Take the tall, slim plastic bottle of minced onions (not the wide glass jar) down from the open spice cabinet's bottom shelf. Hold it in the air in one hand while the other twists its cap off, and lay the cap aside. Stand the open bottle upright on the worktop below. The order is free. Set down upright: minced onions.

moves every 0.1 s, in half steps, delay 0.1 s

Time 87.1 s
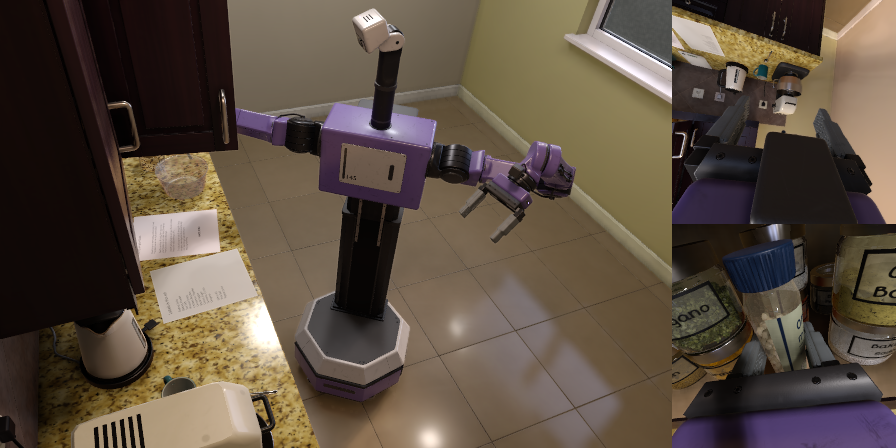C543 R333675553410524463462501593052e409730615 L592712475436563457555498416094e669729550

R500500500500500500490
R500500500500500500490
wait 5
R502498501
R506494502
R516486508
R533480513
R561480525
R590484534 L503500503501502496500
R610496537 L504502506504510487500
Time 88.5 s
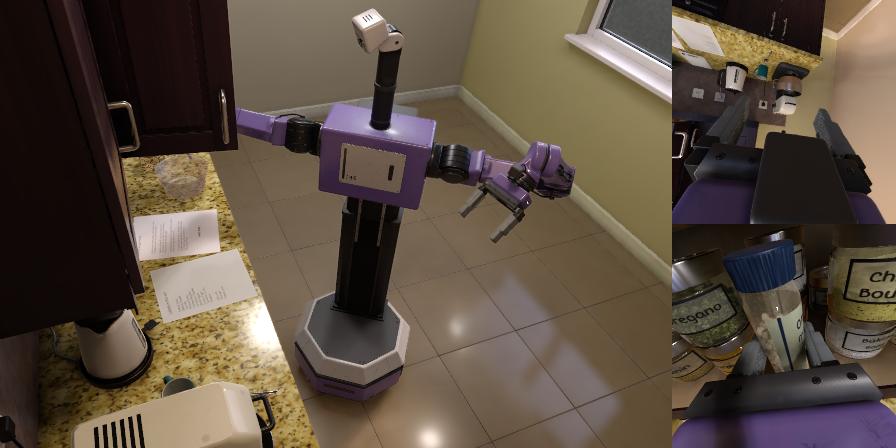C543 R340672556410523463462500593052e410730616 L592712475436564457554498416094e669729550

R621510530 L503504509508518475500
R619540498503496499500 L504508512513530462500
R614570462503492499500 L503510516517538451500e469422460
R606596428503488499500 L501512517520546441500
R602610410503486499500 L496512518519552437500
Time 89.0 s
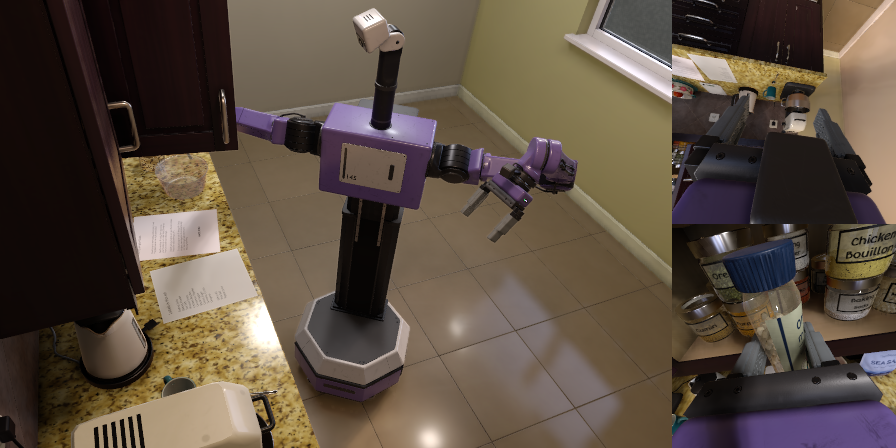C543 R363679555411523461460500592052e412735625 L593714478447581474537494407094e665718545

R601618399501486498500 L491514520519556437500
R600620396501486498500 L485514520517558436500
R601620395501486498500 L476516521515560437500
R601620395501484498500 L464518520512562439491
R599620394501484498500 L449522519511564441500
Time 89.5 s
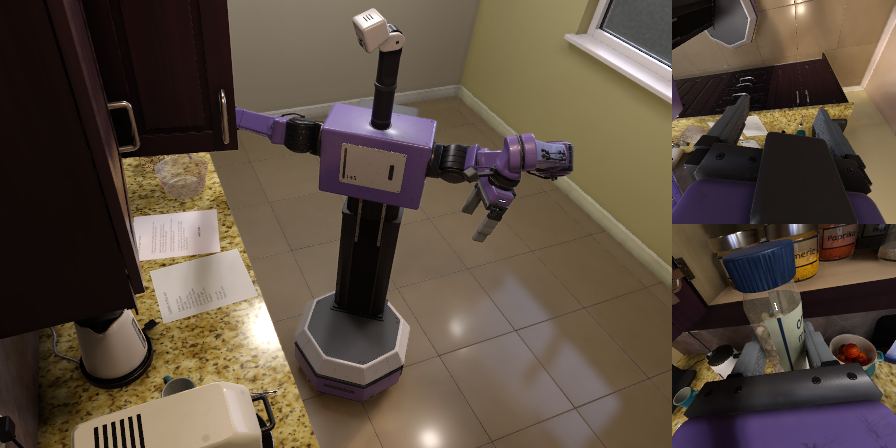C543 R382702535415523453452499588052e413737628 L590717481481598498497498400087e653699537

R599618394501484498500 L433526518510566444490
R598618396501484498500 L416532518510564451500
R598618396500482500500 L401536519508564456493
R600616396500480500500 L389538518508560465500
R604616398500480500500 L380540517507558473495
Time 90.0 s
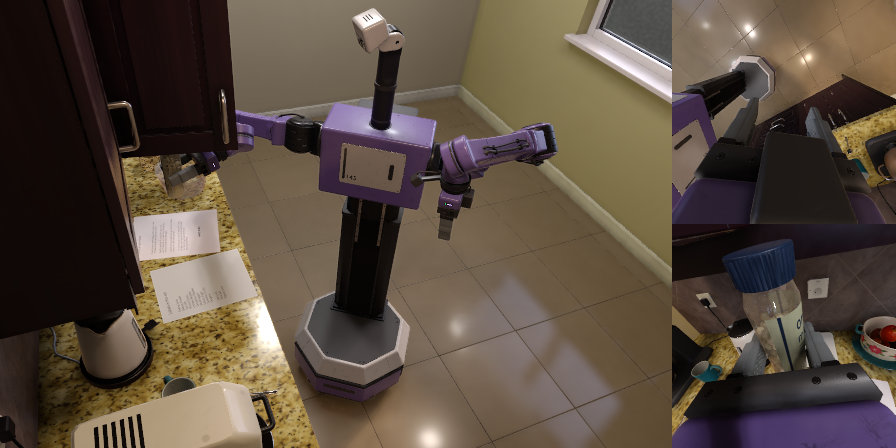C543 R401725515420524445443499582052e410735618 L574723485516599505456512411070e632685530

R607614401500478500500 L377540516506552481500
R612614405500476500500 L372542516506550489500
R621612410500472500500e493508394 L372542516508548496500
R627610416500468500500e500514394 L370542516508548503500
R639606426498464499500e508522399 L370542516506548506500
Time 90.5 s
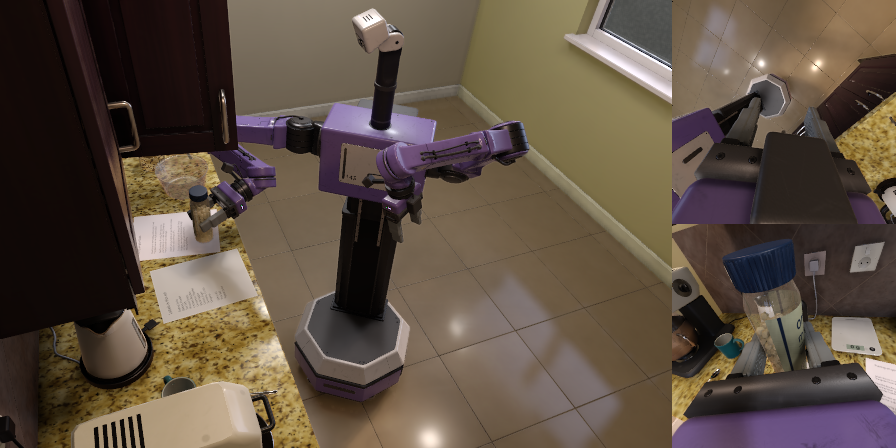C543 R422747496430523433431499572052e408734599 L550731488526596503431521431065e611683523

R646602437498462499500e512528403 L368542517507548511497
R656596451500458500500 L366542516506550515500
R664590464500454500500 L365542518506550519500
R672580477500450500500 L364542516508552522500
R676574490500448500500 L363542518507554523500
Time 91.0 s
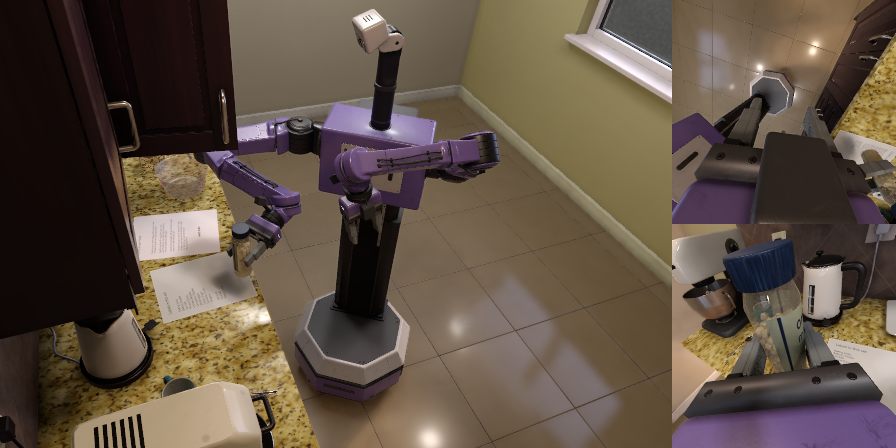C543 R452765486451523416414500550052e411740580 L524739491519598499410517459062e593688518

R681568502500448500500e529540427 L366540516506556525500
R681562512503448499500 L372538518506554527500
R675556519503448499500 L390532514504548525500
R662548520503452499500 L412526511503538522500
R623534518500464500500 L443516506503526516500
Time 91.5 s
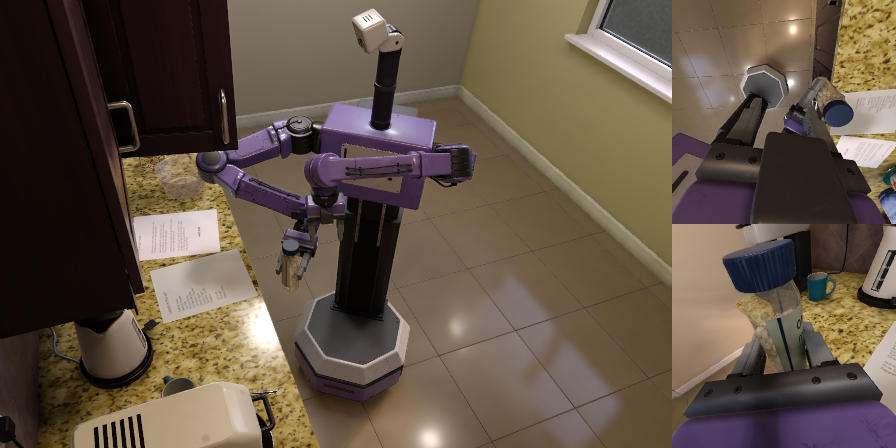C543 R486778488482524405402500519052e418747566 L501746494505600499400505493062e579696515

R582520513500476500500 L467508504
R542508508
hold
hold
hold
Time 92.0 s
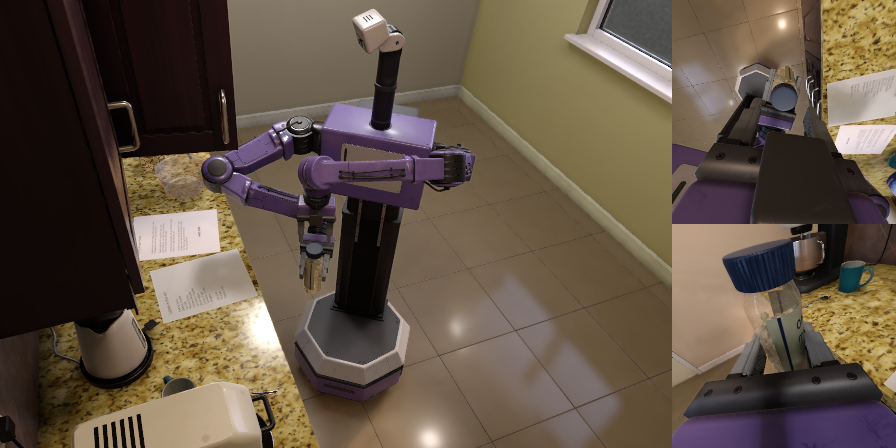C543 R496780490492524403400500509052e421749562 L496747495500600500400500499062e578698514

hold
L500506500
L500516500
L500536500
L500552500
L502558501
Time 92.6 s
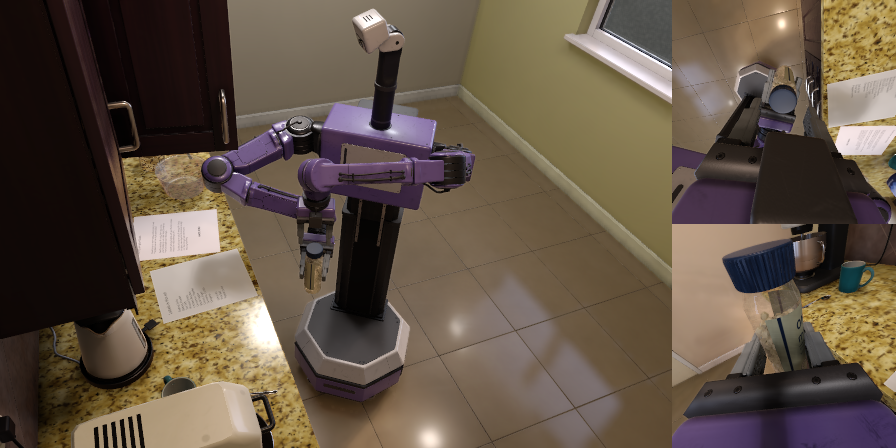C543 R496780490492524403400500509052e421749562 L496751495500600500400500499062e578700513

L502556501
R500500500 L503540499
L502528501
hold
hold
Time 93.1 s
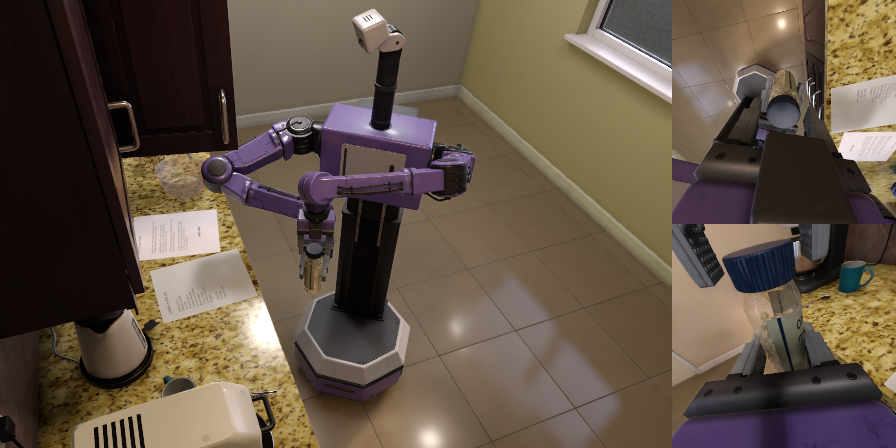C543 R496780490492524403400500509052e421749562 L496759494500600500400500499062e579703511

L500502500
L500500500500502500460
L500500500500502500460
L500500500500500500460
L500500500500500500490
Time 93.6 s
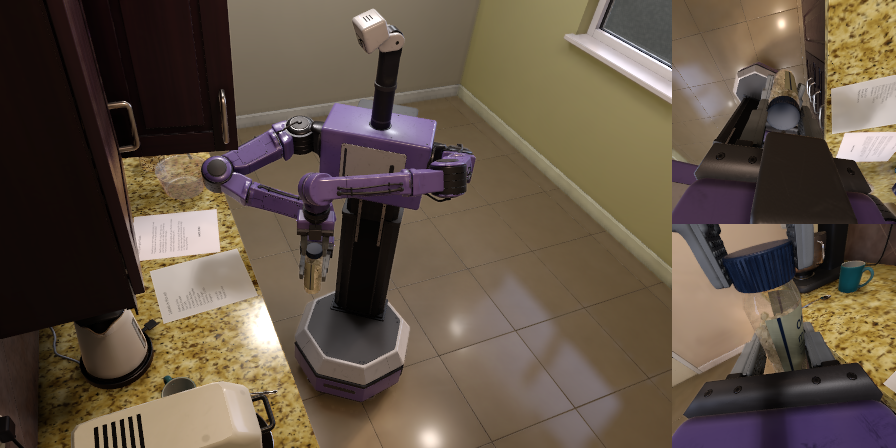C543 R496780490492524403400500509052e421749562 L496760494500600500400500499044e579703511

L500500500500500500490
L499500502500500500490
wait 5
L500500500499482502500
L500500500499462502500
L500500500500432500500
L500500500500406500500
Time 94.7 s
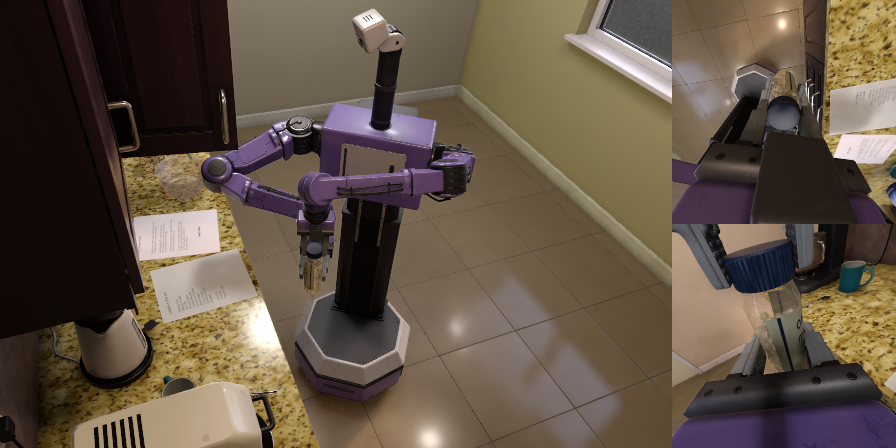C543 R496780490492524403400500508052e421749562 L496760495500600500401500489044e579703511

L500498500500384500500
L500498500499368502500
L500498500499358502500
L500500500499354502500
L500500500499352502500
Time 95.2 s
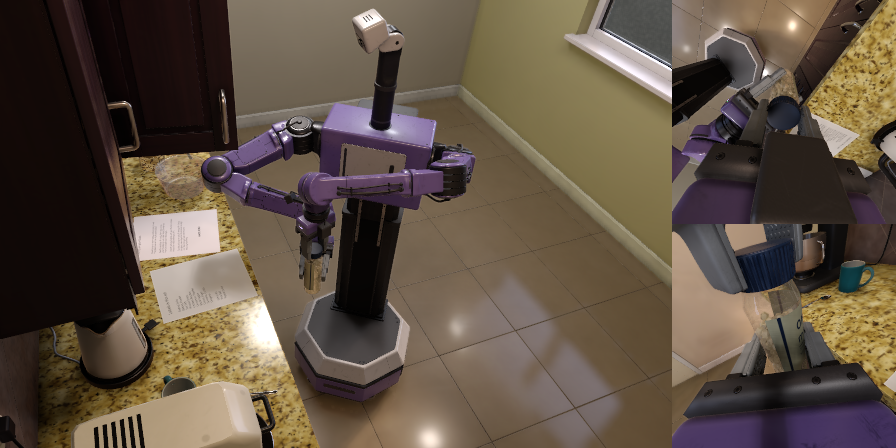C543 R496780490492524403400500509052e421749562 L496759495500600500439500421044e579704510

L500498500500352500500
L500498500498350499500
L500498500498350499500
L500500500498350499500
L501500498498352499500
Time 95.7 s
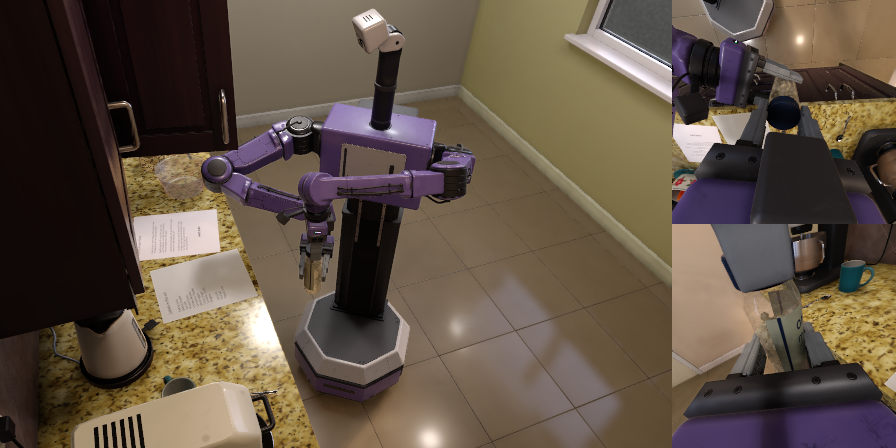C543 R496780490492524403400501509052e421749562 L496759495500600501533500406044e579705510

L501500498498352499500
L501500498498352499500
L501498498498350499500
L501498498498350499500
L501498498498350499500
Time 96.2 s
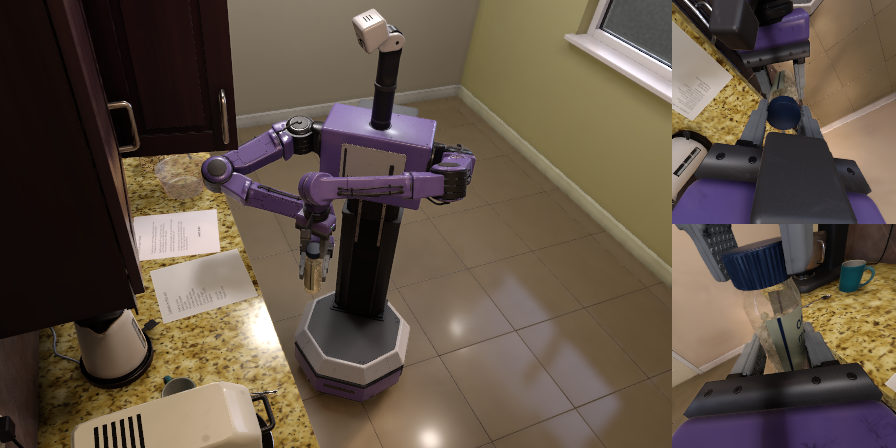C543 R496780489492524403400501509052e421749562 L496759495500600501597501476044e579706509

L501498498499352497500
L501498498499352497500
L500496500501352498500
L500496500498350499500
L502494501500350500500
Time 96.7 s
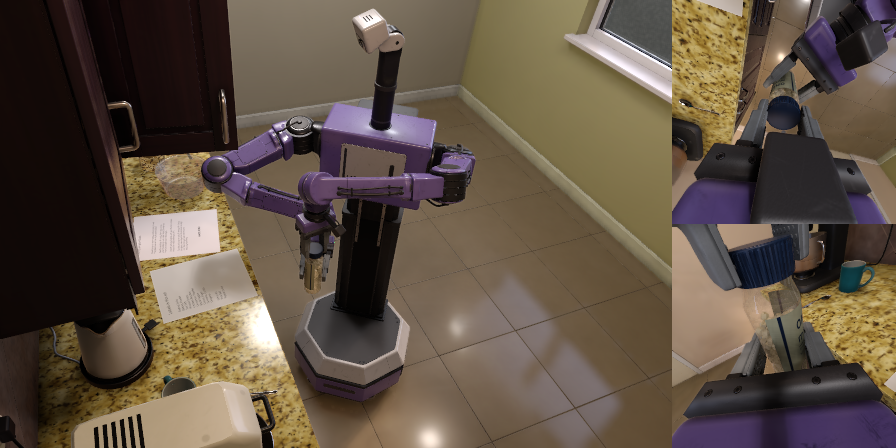C543 R496780490492524403400500509052e421749562 L496759495500600500574500568044e579707509

L502494501500350500500
L502494501500354500500
L500494500500366500500
L500492500500386500500
L500494500500422500500
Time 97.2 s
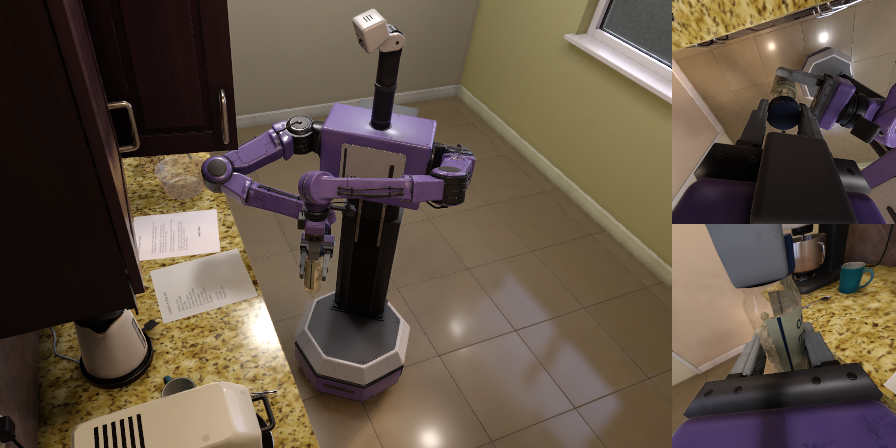C543 R496780490492524403400500509052e421749562 L496758494500600500487500599044e579708508

hold
hold
hold
hold
hold
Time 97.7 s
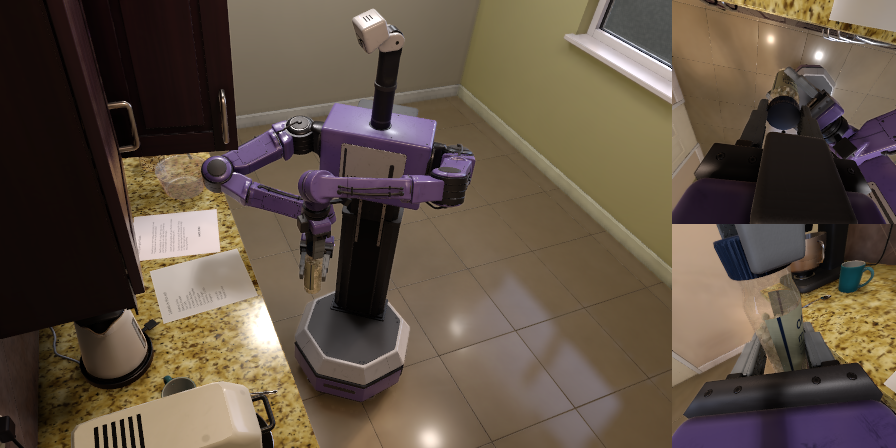C543 R496780490492524403400500509052e421749562 L496758494500600500462500592044e579708508

L500492500
L500480500
L500458500
L499442502
R496500499 L499436504
R489500496 L495444503499502504500
